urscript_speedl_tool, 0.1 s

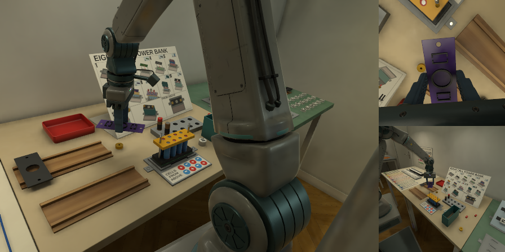R -154 347 609, 0 100 1, -1 1 -100, 48. Camera 1282, 6 48 88, 99 -12 0

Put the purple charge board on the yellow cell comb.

speedl(in_tool([0.144, -0.024, -0.044, 0.00, 0.01, -0.74]), a=5)
rq_move(167)
